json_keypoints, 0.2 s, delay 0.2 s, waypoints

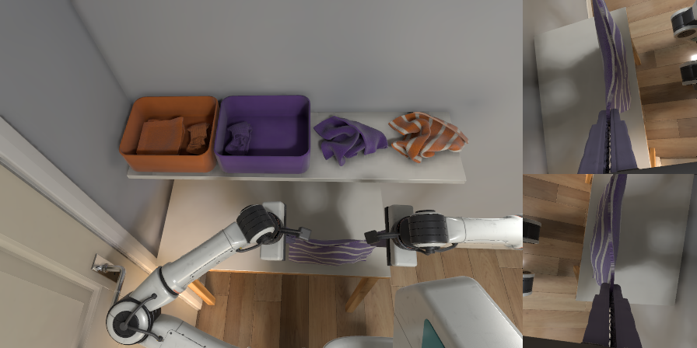R 391 3 1035, 26 15 -95, 97 -1 26, 3. L 393 223 1035, 25 -24 -94, -97 0 -26, 3. Base. Camera 61 202 1923, 51 11 -86, 6 -99 -8
{"right": {"points": [360.4, -15.8, 1149.4, 380.2, 2.8, 1032.0, 402.5, 2.7, 1038.0]}, "left": {"points": [363.4, 252.2, 1147.2, 381.8, 223.4, 1031.6, 404.5, 223.4, 1037.6]}, "base": [0.0, 0.0, 0.000]}

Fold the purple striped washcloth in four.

{"right": {"points": [359.8, -16.7, 1149.2, 379.4, 2.6, 1031.8, 403.3, 2.8, 1038.4]}, "left": {"points": [364.0, 250.6, 1148.2, 381.0, 223.2, 1031.9, 405.1, 223.2, 1038.2]}, "base": [-0.8, 0.0, 0.000]}
